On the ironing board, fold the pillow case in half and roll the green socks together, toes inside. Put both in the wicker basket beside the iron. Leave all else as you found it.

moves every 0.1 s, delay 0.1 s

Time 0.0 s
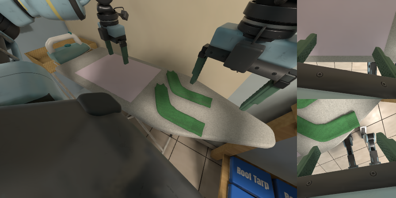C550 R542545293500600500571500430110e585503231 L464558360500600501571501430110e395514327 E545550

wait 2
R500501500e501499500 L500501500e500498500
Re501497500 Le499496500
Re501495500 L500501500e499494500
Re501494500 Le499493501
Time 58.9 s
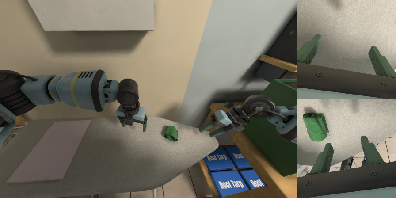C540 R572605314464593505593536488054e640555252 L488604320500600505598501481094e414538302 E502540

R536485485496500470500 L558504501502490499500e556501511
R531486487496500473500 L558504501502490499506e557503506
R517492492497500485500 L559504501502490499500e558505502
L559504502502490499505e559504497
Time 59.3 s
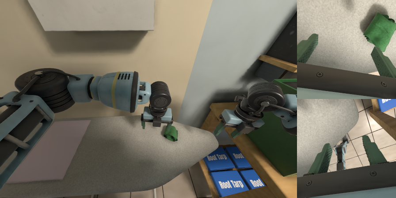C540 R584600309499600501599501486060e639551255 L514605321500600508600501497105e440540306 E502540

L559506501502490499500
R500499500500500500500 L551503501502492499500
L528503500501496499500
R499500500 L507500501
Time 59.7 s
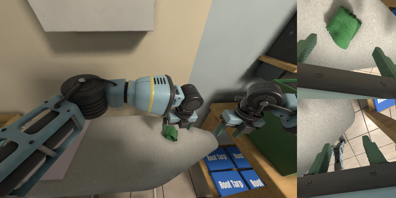C540 R584600309500600500599500486060e638552255 L535607321499600510600500509110e460543303 E502540

hold
hold
hold
L495508505503506500500
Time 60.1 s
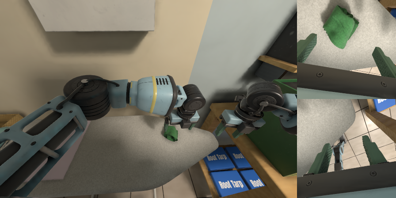C540 R584600309500600500599500486060e639552255 L535607321500600510600500508110e460543303 E502540

L491517510506512500500
L491523510507513500500
L493524508506511500500
L495525505504507500500e496509502
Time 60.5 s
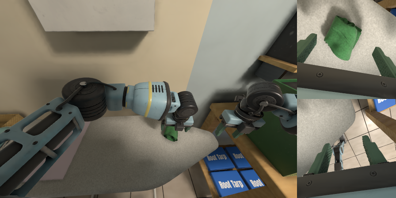C540 R584600309500600500599500486060e639552255 L531616325502598519600500491110e456546304 E502540

L497525502e500510500
L498523501e502512500
L500519501500500500477
L500513499
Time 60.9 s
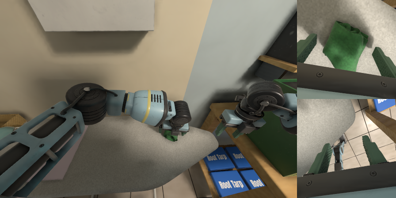C540 R584600309500600500599500486060e639552255 L530626326502598520599500488103e456551304 E502540

L500503499500500500460
L499501498
L498501498500499500465
hold
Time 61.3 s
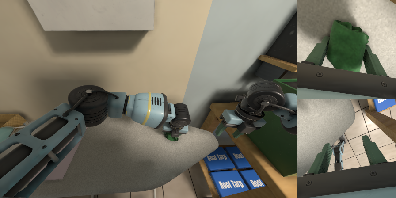C540 R584600309500600500599500486060e639551255 L530627325503598520599500489050e456551304 E502540

L499501498500500500490
L501501498500501500490
L501500497499500501490
L500499498499500501490
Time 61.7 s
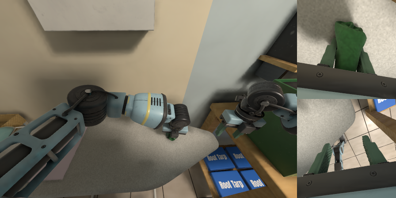C540 R584600309500600500599500486060e639551255 L530627325502598520599500489030e456551304 E502540

L500497499500500500490
L500497500500500499490
hold
hold
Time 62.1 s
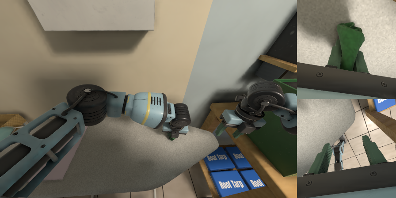C540 R584599309500600500599500486060e639551255 L530626324503598520599500489017e456551304 E502540

hold
L489478501
L477457502e474471505
L465455502499499501500e464469504
L457465501498499501500e458476503
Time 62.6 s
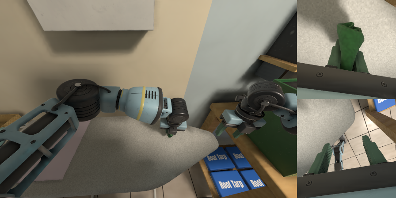C540 R584600309500600500599500486060e639552255 L521612325502598520599500489017e445542305 E502540

L449474501497498500500e450483501
L443480501496498501500e445487497
L440482502497498501500e443489492
L439485501497498501500e443491488
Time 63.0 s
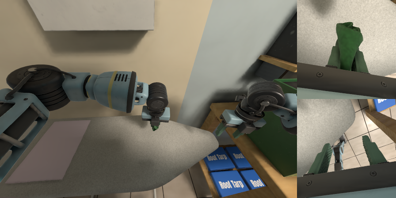C540 R584599309500600500599500486060e639551255 L500603325502599516600500491017e422535303 E502540

L438485501497497501500e443491483
L438485501496497501500e445493479
L439484502496498500500e449496476
L439485501496498501500e451497473
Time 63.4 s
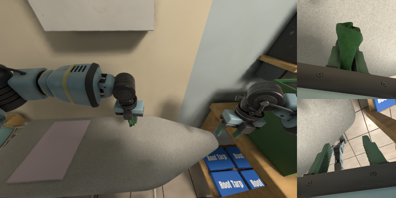C540 R584600309500600500599500486060e639552255 L473596325501599512600499495017e397532294 E502540

L439485501497498501500e455497470
L439484501497498501500e458499468
L439484501497497500500e463500467
L439485500497497501500e467501467
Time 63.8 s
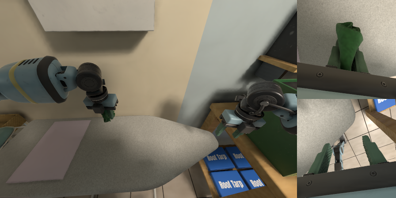C540 R584600309500600500599500486060e639552255 L446589325501600507600499498017e378532280 E502540

L440483501497498501500
L439486501496498501500
L439484502497497501500
L444486501497498501500
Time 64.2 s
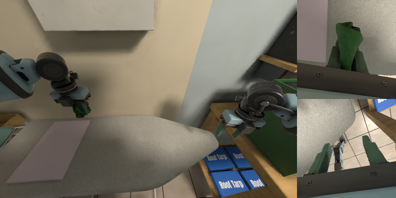C540 R584599309500600500599500486060e639551255 L419582325500600502600500501017e367534266 E502540

L466491500
L489497500500499500500
hold
hold
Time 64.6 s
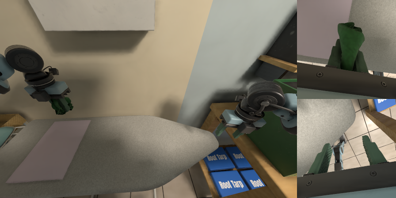C540 R584600309500600500599500486060e639551255 L407579324501600500600499503017e364535262 E502540

hold
hold
B500501500
B500503501
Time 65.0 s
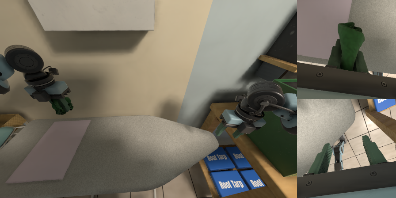C540 R584600309500600500599500486060e639551255 L407579325500600500600500503017e364535262 E502540

B500505502
B500507502
B500510503
B499513504
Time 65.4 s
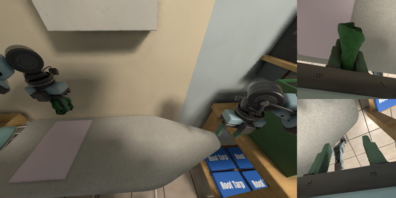C540 R584600309500600500599500486060e639551255 L407579325500600500600500503017e364535262 E502540

B499515505
B499518505
B499520506
B499522507
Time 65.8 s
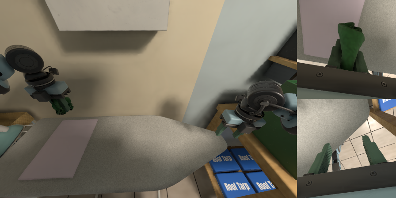C540 R584600309500600500599500486060e639551255 L407579325500600500600500503017e364535262 E502540

B499524508
B499526508
B499528509
B499529509
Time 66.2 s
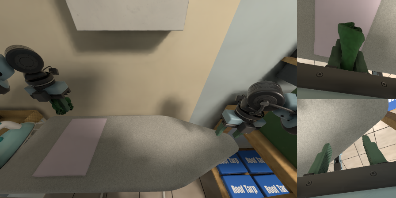C540 R584600309500600500599500486060e640551255 L407579325500600500600500503017e366535262 E502540

B499531510
B499533511
B498534511
B498535511
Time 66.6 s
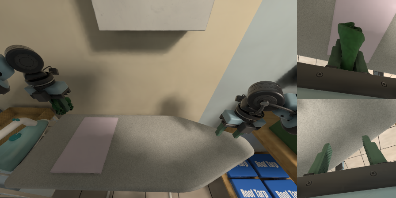C540 R584600309500600500599500486060e639551255 L407579324500600500600500503017e364535261 E502540

B498537511
B499538512
B499538512
B498538512
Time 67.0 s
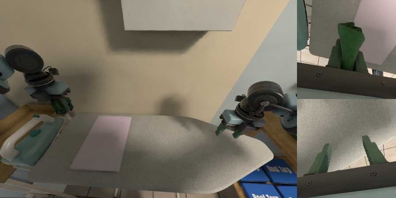C540 R584600309500600500599500486060e641551254 L407579324500600500600500503017e367535262 E502540

B498539512
B498540513
B498540513
B498539512
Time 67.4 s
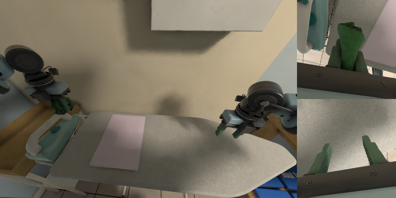C540 R584600309500600500599500486060e639551255 L407579325500600500600500503017e365535262 E502540

B499539512
B499539512
B498538512
B498537512
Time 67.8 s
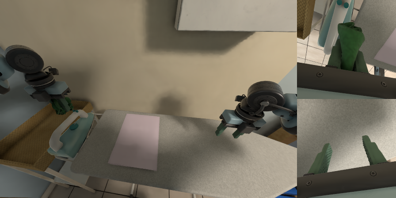C540 R584600309500600500599500486060e639551255 L407579324500600500600500503017e365535261 E502540

B498536512
B498535511
B499534510
B499533510
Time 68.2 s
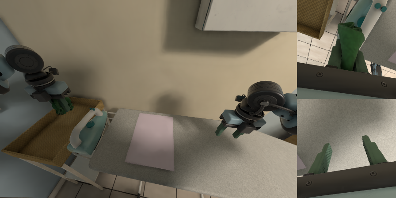C540 R584600309500600500599500486060e639551255 L407579325500600500600500503017e364535262 E502540

B499532510
B499530510
B499528509
B499526508
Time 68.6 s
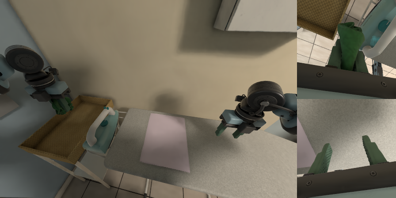C540 R584600309500600500599500486060e641551255 L407579325500600500600500503017e366535262 E502540

B499524507
B499521507
B499519506
B499517506
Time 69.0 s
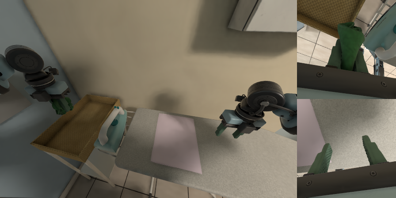C540 R584599309500600500599500486060e639551255 L407579325500600500600500503017e365535262 E502540

B499515505
B500513504
B500510503
B500507502
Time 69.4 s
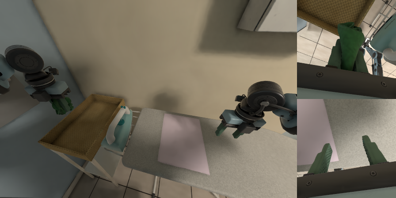C540 R584599309500600500599500486060e640551255 L408579325500600500600499503017e365535262 E502540

B500505501
hold
hold
hold
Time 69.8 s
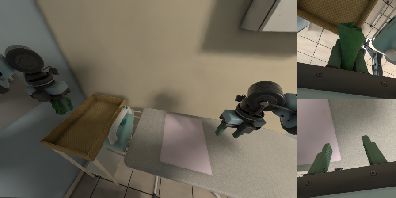C540 R584599309500600500599500486060e639551255 L407579325500600500600500503017e365535262 E502540

L499511500500487500500
L496523501500475500500
L494528501500470500500
L495527501500470500500
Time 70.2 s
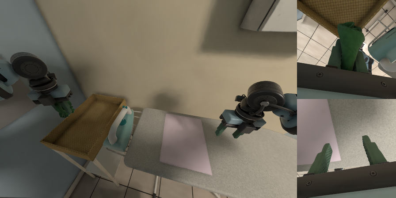C540 R584600309500600500599500486060e639551255 L406587325500600500594500533017e364537261 E502540

L496526501500470500500
L495527501500470501500
L494530502500471501500e499504499
L492534503500472500500
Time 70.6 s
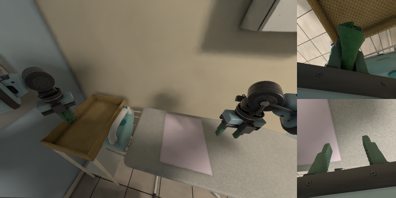C540 R584600309500600500599500486060e639551255 L404600325500600500571500571017e363541261 E502540

L491538505501475500500
L489543506500478500500
L489546507500479500500
L489548506501479500500
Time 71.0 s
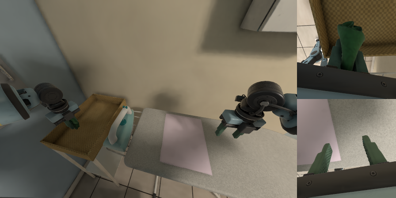C540 R584600309500600500599500486060e639551255 L399618328500600499542501591017e364546263 E502540

L490547503501482500500
L491544500500487500500e504511506
L493540495500493501500
L495535491
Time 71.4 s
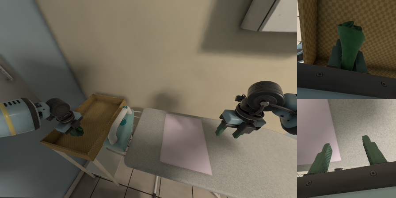C540 R584600309500600500599500486060e639551255 L395638328500600499522501597017e366552265 E502540

L497530489
L497525489
L498522491
L498519494
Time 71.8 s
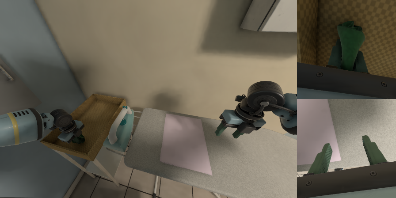C540 R584600309500600500599500486060e639551255 L394650324499600500522501597017e366556264 E502540

L500511498
L500503499
hold
hold
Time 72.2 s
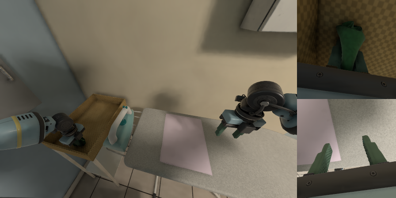C540 R584600309500600500599500486060e639551255 L394652323499600500522500597017e366557264 E502540

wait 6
L500500502500499500515
L501499504500499500531
L501498504
L501498504500500500524
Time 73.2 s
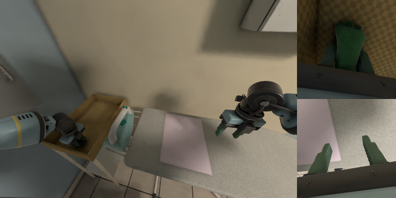C540 R584600309500600500599500486060e639551255 L394652324499600500522500598048e366557265 E502540

L501498504
L501496504500500500507
L501484503e498491499
L501471501500500500505e494486493
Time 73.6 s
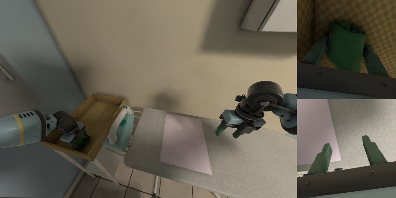C540 R584600309500600500599500486060e639552255 L395650325500600500522500598069e366556266 E502540

L501463498e492485489
L503460496500501500500e492486488
L507457494500505500500e492486487
L510454491500509500500e493486487
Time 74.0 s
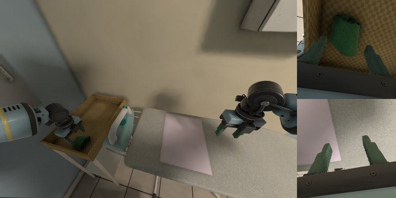C540 R584599309500600500599500486060e639552255 L396634324500600500523500597074e363549260 E502540

L513449488499511500500
L516447485499512499500
L521448483499513499500
L525451482500513500500
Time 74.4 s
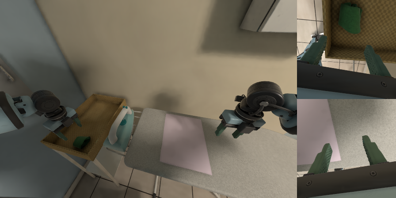C540 R584600309500600500599500486060e639552255 L402611319500600500540500592074e360544255 E502540

L531459482500516500500
R497500502 L539466481499518500500e506485511
R482501514502501500500 L547474480499520500500
R466502527503502499500 L552480480499520500500
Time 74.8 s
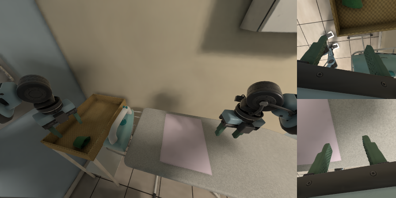C540 R583600310500600500599500486060e637552259 L417594311500600501561500579074e362538259 E502540

R458503533503502499500 L554483480499520500500
R456503534504501499500 L555485481499521499500
R457503532505501499500 L556488482500521499500e530484536
R458503532504502500500 L558493485500521499500e536482538
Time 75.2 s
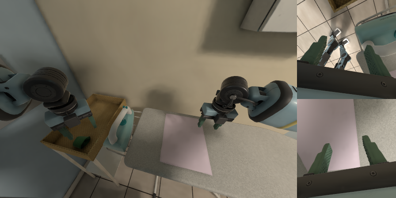C540 R564601324501600506599500484060e623555277 L441587302500600500583500556074e373532274 E502540

R458503532504502500500 L559499490500521499500
R458503533505502499500 L559504494499521499500
R458503533504502499500 L560510497499521500500
R457502533504501500500 L560512499500521500500e557499534
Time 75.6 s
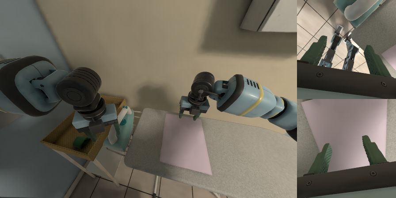C540 R546603338503599512598499480060e605556291 L467587298499600500596501526074e394529292 E502540

R458502533505501500500 L560515501500520499500
R461503530505502499500 L559517503501519499494
R476502519 L559519505505517498500
R492500506 L558521507510514498493
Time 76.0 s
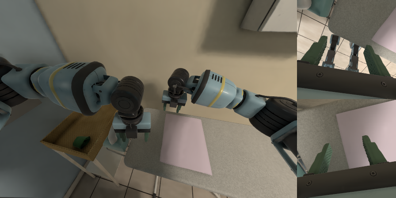C540 R528603351504598517598499478060e588556299 L493593299499600501600501497068e420531303 E502540

L558524508512512498500e555508508
L554523508511511497500e551507503
L532515506507507498500
L510505504
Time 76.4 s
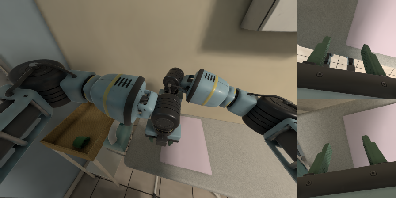C540 R527603352504598518598500478060e588556299 L516603302503599516598501479061e440534305 E502540

hold
hold
hold
hold
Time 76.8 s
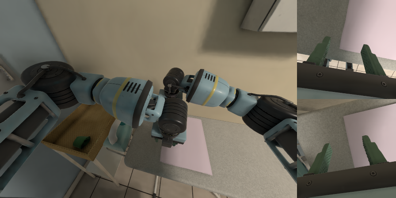C540 R528603352504598518598500478060e589556299 L517603303504598517598500478061e441534305 E502540

hold
R501500501
hold
hold
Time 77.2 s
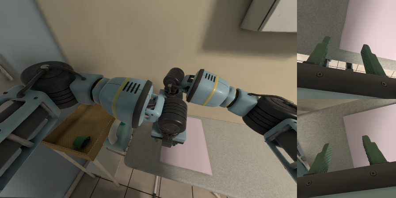C540 R528603352504598518598500478060e589556299 L517603303504598517598500478061e441534305 E502540

hold
R499521501500501500500 L498520502500501500500
R498540502500502500500 L496540503500502500500
R498546502 L496545503
R499537503 L497538503
